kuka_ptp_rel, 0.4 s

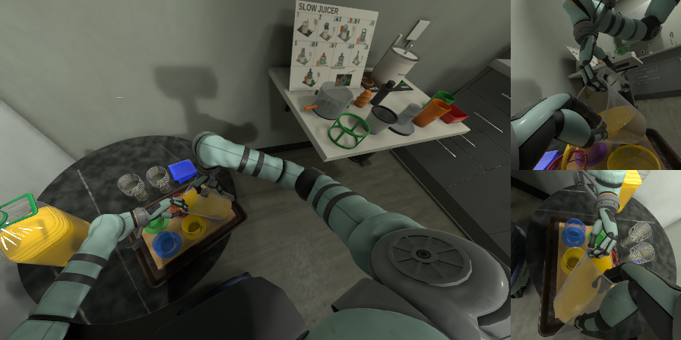R joints 58 33 -41 95 94 -117 40, 492 -107 624, -37 -38 -85, 44 73 -52, 49, tips 13 9 105, 17 71 106, 3 71 106. L joints 40 21 -30 68 125 -60 -45, 496 -2 551, -26 -68 -69, -55 69 -47, 0, tips 13 -34 104, 18 -44 105, 4 -45 104. Torso joints 94. Base. Head -29 39. Camera 246 -41 1171, 42 -37 -83, -45 -88 17

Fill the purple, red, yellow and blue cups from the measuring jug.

R: PTP_REL {A1 0.47, A2 -0.50, A3 -0.68, A4 -0.89, A5 -0.30, A6 -0.32, A7 0.37}
R: GRIP(34.4)
L: PTP_REL {A1 0.15, A2 -0.74, A3 0.53, A4 -1.80, A5 1.12, A6 -0.99, A7 -1.04}
